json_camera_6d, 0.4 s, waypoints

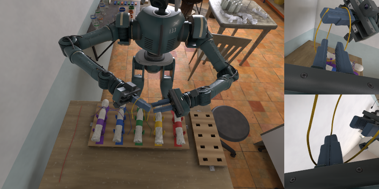R 20 47 504, 80 51 -32, 48 -22 85, 0. L 53 52 555, -97 20 -15, -25 -80 54, 16. Base. Camera 771, 2 -56 -83
{"right": {"position": [0.020, 0.047, 0.504], "rotation": [-0.364, 0.833, 0.417, 0.476, -0.218, 0.852], "gripper": 0.000}, "left": {"position": [0.053, 0.052, 0.555], "rotation": [0.014, -0.563, -0.826, -0.254, -0.801, 0.542], "gripper": 0.016}, "base": [0.000, 0.000, 0.000]}

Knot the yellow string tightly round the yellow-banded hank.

{"right": {"position": [0.019, 0.048, 0.504], "rotation": [-0.363, 0.833, 0.418, 0.477, -0.219, 0.851], "gripper": 0.000}, "left": {"position": [-0.042, 0.080, 0.539], "rotation": [0.012, -0.561, -0.828, -0.258, -0.802, 0.539], "gripper": 0.016}, "base": [0.000, 0.000, 0.000]}
